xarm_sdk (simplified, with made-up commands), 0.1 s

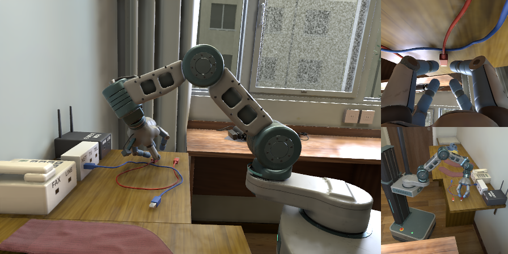R 631 -60 44, 2 -66 -75, 72 -51 47, 36, tips 0 -28 157, 28 0 157, 0 27 157, -27 0 157. Base. Camera 167 639 321, 41 -89 -21, -90 -43 6
arm.set_servo_cartesian([631.2, -59.9, 44.1, 147.9, 28.0, 38.6])
arm.set_gripper_position(192)
arm.move_thumb(0.0, -27.8, 157.3)
arm.move_index(27.6, 0.0, 157.1)
arm.move_middle(0.0, 27.4, 157.2)
arm.move_ring(-27.3, 0.0, 157.4)
base.move(0.0, 0.0, 0.0)

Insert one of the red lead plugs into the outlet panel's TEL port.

arm.set_servo_cartesian([631.2, -60.7, 30.9, 148.4, 27.6, 38.7])
arm.move_thumb(0.0, -27.1, 157.4)
arm.move_index(27.7, 0.0, 157.1)
arm.move_middle(0.0, 27.5, 157.2)
arm.move_ring(-27.0, 0.0, 157.2)
base.move(0.2, 0.0, 0.0)
